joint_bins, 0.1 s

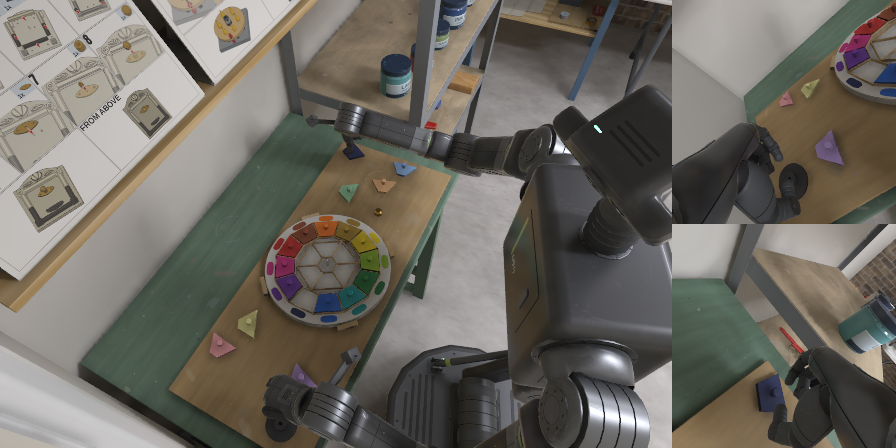R joints 23 40 -3 83 2 -100 77, 440 -563 61, 0 0 -100, 4 -100 0, 15, tips 17 26 107, 17 68 108, 6 43 74, -10 41 66, -21 39 60. L joints 15 11 -5 118 21 -95 -5, 442 188 106, 0 1 -100, -94 34 0, 14, tips 17 -27 106, 17 -68 108, 6 -44 74, -10 -40 66, -21 -39 59. Torso joints 387. Base. Camera 268 398 1051, 14 -56 -82, -98 -16 -6

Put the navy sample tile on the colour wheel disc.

128 127 128 124 127 131 129 39 128 128 128 128 128 128 128 128 128 128 128 128 128 128 128 128 128 128 128 128 128 128 39 128 128 128 128 128 128 128 128 128 128 128 128 128 128 128 128 128 128 128
